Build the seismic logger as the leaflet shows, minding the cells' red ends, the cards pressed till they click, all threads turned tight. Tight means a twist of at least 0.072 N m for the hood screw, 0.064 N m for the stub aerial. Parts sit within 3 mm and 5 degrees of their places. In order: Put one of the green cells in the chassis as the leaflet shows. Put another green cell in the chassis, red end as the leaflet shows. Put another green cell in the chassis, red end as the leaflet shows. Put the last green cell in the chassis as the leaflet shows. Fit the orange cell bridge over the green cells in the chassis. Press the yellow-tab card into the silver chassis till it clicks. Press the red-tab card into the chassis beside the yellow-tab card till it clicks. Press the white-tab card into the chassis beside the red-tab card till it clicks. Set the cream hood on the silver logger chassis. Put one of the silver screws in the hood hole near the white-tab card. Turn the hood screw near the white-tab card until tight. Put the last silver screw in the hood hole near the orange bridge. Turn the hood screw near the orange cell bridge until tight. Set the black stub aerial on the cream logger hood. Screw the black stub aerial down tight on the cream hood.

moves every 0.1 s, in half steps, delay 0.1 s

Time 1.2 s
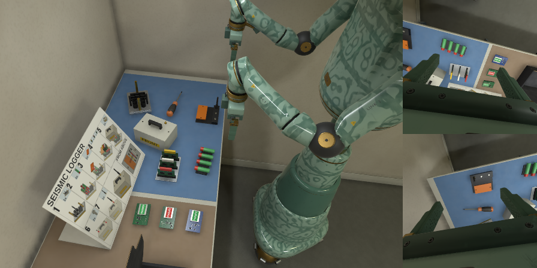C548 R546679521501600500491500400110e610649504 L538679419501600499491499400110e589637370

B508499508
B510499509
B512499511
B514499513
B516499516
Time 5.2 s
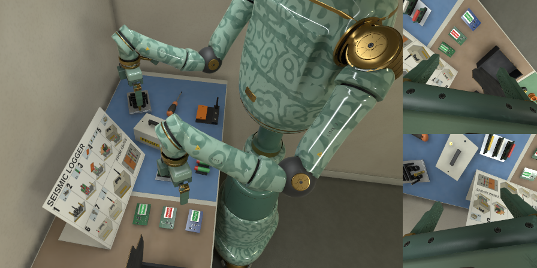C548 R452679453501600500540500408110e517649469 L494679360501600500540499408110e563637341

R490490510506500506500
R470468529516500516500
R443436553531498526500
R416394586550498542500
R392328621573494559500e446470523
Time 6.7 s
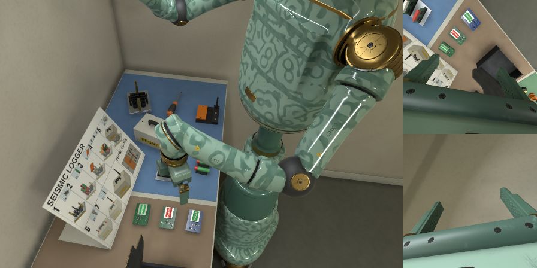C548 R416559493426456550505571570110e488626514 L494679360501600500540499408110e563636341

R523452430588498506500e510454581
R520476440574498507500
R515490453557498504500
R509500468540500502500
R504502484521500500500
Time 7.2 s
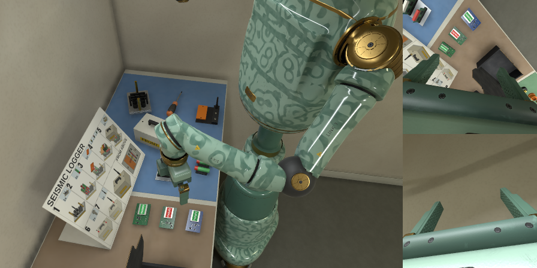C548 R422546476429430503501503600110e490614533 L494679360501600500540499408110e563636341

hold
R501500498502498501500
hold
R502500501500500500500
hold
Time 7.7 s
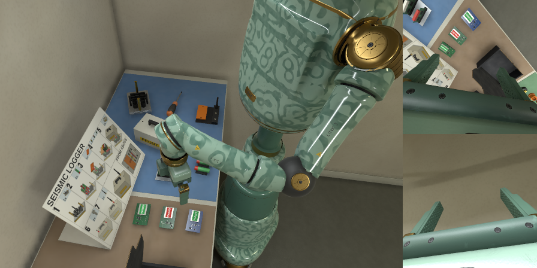C548 R422546474429429496500494600110e491613536 L494680360501600500540499408110e563636341

R503498495502500501500
R507494483510500503500
R513492468518498505500
R520490456526498510500
R529488443533498514500e497498498
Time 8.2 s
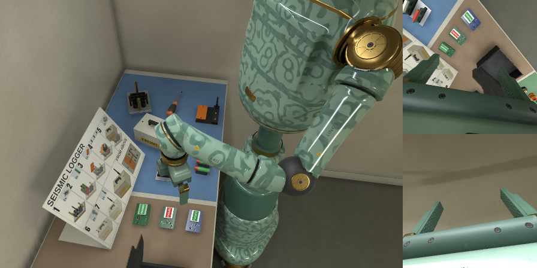C548 R424545469431428489500484599110e491612535 L494680360501600500540499408110e563636341

R537492429540496518500e497502496
R543496419549496523500e497498496
R551502407556496527500e497494498
R563512400560496531500e495492497
R573524397565494539500e496494495
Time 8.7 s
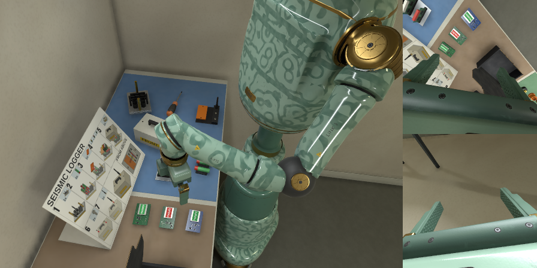C548 R435545447447428454505444582110e490611534 L494680360501600500540499408110e563637341

R581536396567494544500e496494495
R587554397570492551500e494492494
R592570405572490556500e494492494
R591584418572488560500e494494494
R591596431570486564500e493494492
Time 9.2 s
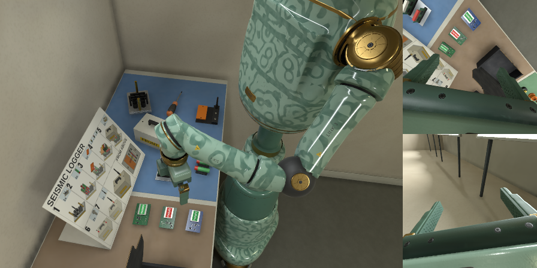C548 R458559420480455413537414536110e488610533 L494680360501600500540499408110e563637341

R586608447569482566500
R577616465568480567500
R569620483566478571500
R557618500561474571500e493492492
R541614516557472566500e494494490
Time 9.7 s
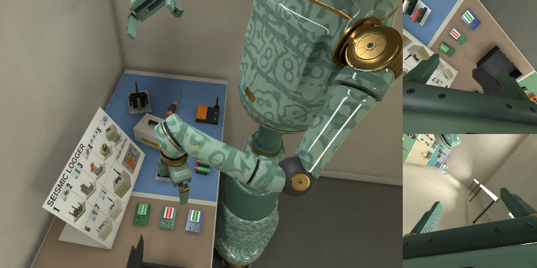C548 R479589410508512401583445500110e487607531 L494679360501600500540499408110e563637341

R530608528556472563500e493490492
R518596537553472561500e492488493
R509584542549470557500e492490493
R500572546545472550500e493492492
R493558546539474545500e495492493
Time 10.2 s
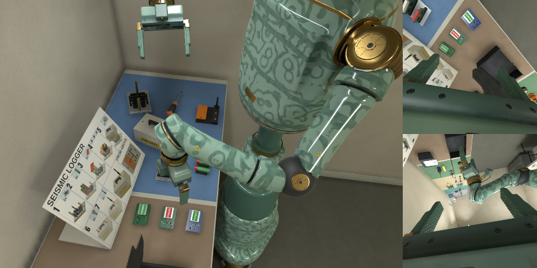C548 R485616419511562422599498512110e485606530 L494679360501600500540499408110e563637341

R490548543535476540500e496494495
R490536538530480533500e496494495
R489526533524484527500e497494494
R490518526519486520500e497496496
R492512518514490512500
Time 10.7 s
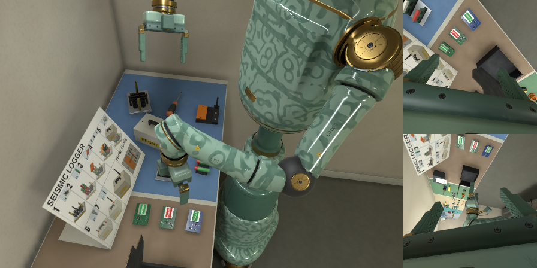C548 R482626429500583444591523534110e484604529 L494680360501600500540499408110e563637341

R497506510508496507500
hold
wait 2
R500500500
hold
R500502500
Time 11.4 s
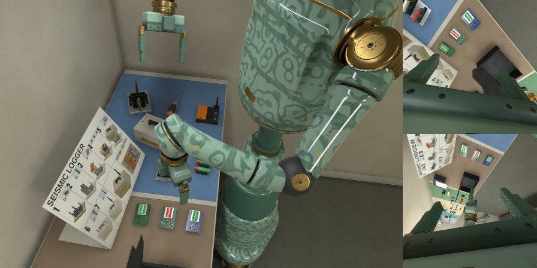C548 R481628431498585448589526538110e484604528 L494679360501600500540499408110e563637341

R502508501e499502502 L502498501e497504496
R502514501e498504503 Le497508494
R500516500e497510501 Le495510493
R500522500e497516501 Le494510490
R502526501e499520502 L500498500e492512489
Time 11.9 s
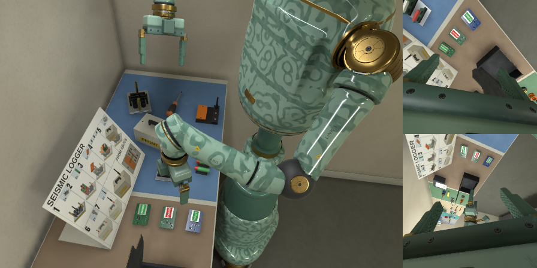C548 R481631431498585448589526538110e484605529 L494679360501600499540499408110e562638340

R502530501e499524502 Le492512486
R502534501e497528501 Le491514483
R500536500e497532501 L502498501e491514483
R501538498e498534499 Le489512483
R500542500e497536501 Le489510483
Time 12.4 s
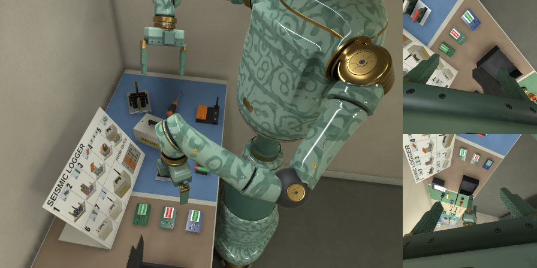C548 R481640431498585448589525538110e484612530 L494679360501600499540499408110e560642336

R502544501e499538502 Le489510483
R502542501e497536501 L502498501e489510483
R500540500e497538501 Le489510483
R500540500e497538501 Le489508483
R500538500e497536501 L503500499e489506483
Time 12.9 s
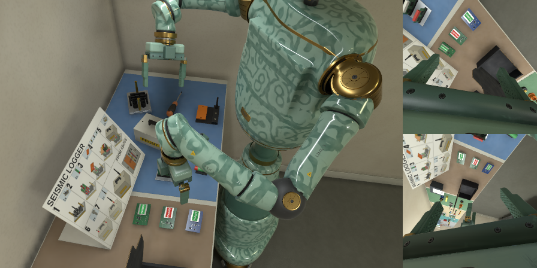C548 R481652431498585448589525538110e483623530 L494679360500600499540499408110e557645332

R502534501e497534501 Le490506485
R502532501e498532499 L502500501e491506488
R502528501e498526499 Le491504491
R502524501e498522499 Le492504493
R500520500e498516499 Le494504494
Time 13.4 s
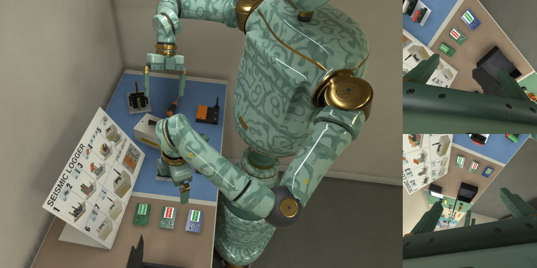C548 R481661431498585448589525538110e482632530 L494679360500600499540499408110e555647328

R500516500e499512502 L500502500
R502510501
hold
hold
hold
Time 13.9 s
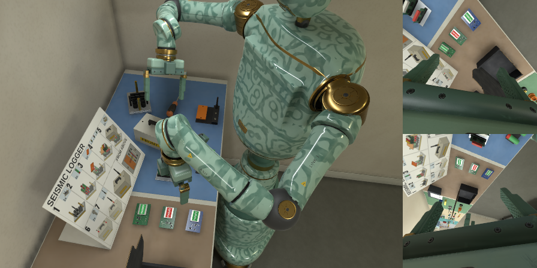C548 R481665431498585448589526538110e482635530 L494679360501600499540499408110e554647327

hold
L516532537500510500467e501512503
L530564574500520500460e501538514
L535574586500524500460e500558530
L536572588501524498465e501566539
L535574586500524500500
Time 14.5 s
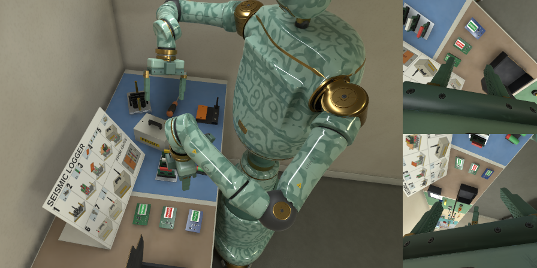C548 R481665431498585448589525538110e482635530 L499690372501600499529499404056e554655330

L535576586502524501500
L535574586502524501500
L535574586500524500500e512568561
L535574586500524500500e518568567
L533572585502524501500e521562569
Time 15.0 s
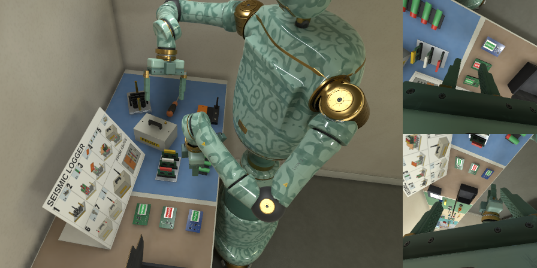C548 R481665431498585448589525538110e482635530 L509711396501600499506499400035e556673344

L535574586502524501500e525556571
L534574583502524501500e526550569
L531574579500524500500
L528574573499520502500
L519576547501512503500
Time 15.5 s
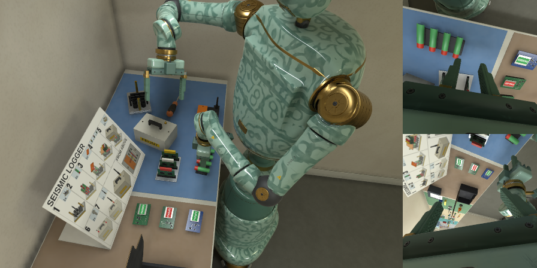C548 R481665431498585448589525538110e482635530 L518731419501600500483500401035e562687363

L507570520502506501500
L503542504
hold
hold
hold
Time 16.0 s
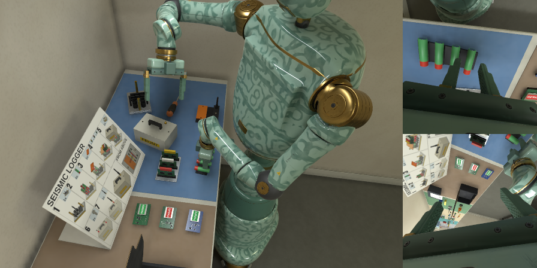C548 R481665431498585448589525538110e482635530 L520745426501600500477500403035e566691369

hold
L494524499500500500493
L488546500
L491542500
L496532500501498503500
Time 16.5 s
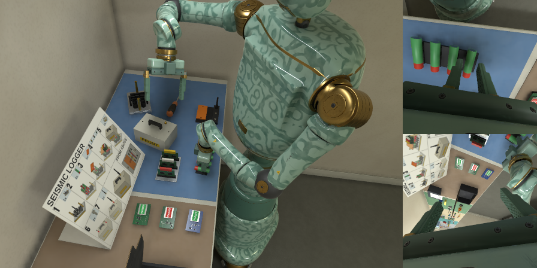C548 R481665431498585448589525538110e482635530 L519751426501600500477500403028e565691370

L498526499
L501524498
L501514498
L500504500
hold
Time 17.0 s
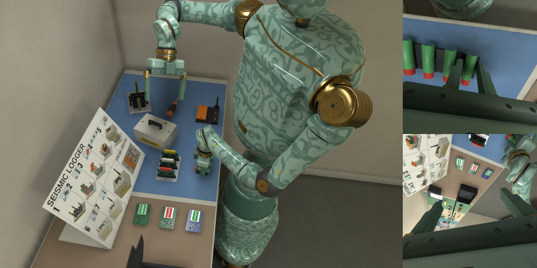C548 R481665431498585448589525538110e482635530 L518757426500600500478500403028e566692372

L500498500500500500484
hold
hold
hold
L502500501
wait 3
